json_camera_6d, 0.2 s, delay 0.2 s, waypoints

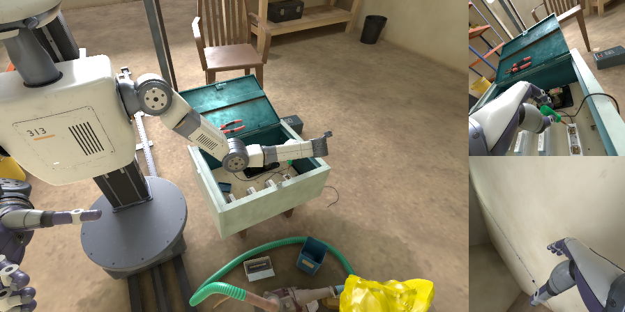R -209 107 291, 100 2 -7, -7 36 -93, 96, tips 15 -12 123, 21 106 124, 4 106 125, -13 107 122, -28 104 102. L 267 -3 1120, 5 52 85, 66 62 -42, 12, tips 15 -33 124, 24 -58 125, 6 -61 125, -10 -42 61, -21 -40 55. Base. Camera 1200, -2 -70 -71
{"right": {"position": [-0.209, 0.107, 0.291], "rotation": [-0.008, -0.932, -0.363, -0.075, 0.363, -0.929], "gripper": 0.096, "thumb": [0.015, -0.012, 0.123], "index": [0.021, 0.106, 0.124], "middle": [0.004, 0.106, 0.125], "ring": [-0.013, 0.107, 0.122], "little": [-0.028, 0.104, 0.102]}, "left": {"position": [0.267, -0.003, 1.120], "rotation": [0.748, -0.585, 0.313, 0.662, 0.619, -0.423], "gripper": 0.012, "thumb": [0.015, -0.033, 0.124], "index": [0.024, -0.058, 0.125], "middle": [0.006, -0.061, 0.125], "ring": [-0.010, -0.042, 0.061], "little": [-0.021, -0.040, 0.055]}, "base": [0.000, 0.000, 0.000]}

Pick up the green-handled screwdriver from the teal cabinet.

{"right": {"position": [-0.209, 0.107, 0.291], "rotation": [-0.008, -0.932, -0.364, -0.075, 0.363, -0.929], "gripper": 0.096, "thumb": [0.015, -0.012, 0.123], "index": [0.021, 0.106, 0.124], "middle": [0.004, 0.106, 0.125], "ring": [-0.013, 0.107, 0.122], "little": [-0.028, 0.104, 0.102]}, "left": {"position": [0.269, -0.004, 1.118], "rotation": [0.745, -0.588, 0.315, 0.665, 0.615, -0.424], "gripper": 0.000, "thumb": [0.015, -0.037, 0.123], "index": [0.023, -0.057, 0.124], "middle": [0.007, -0.058, 0.125], "ring": [-0.010, -0.042, 0.061], "little": [-0.021, -0.040, 0.055]}, "base": [0.000, 0.000, 0.000]}
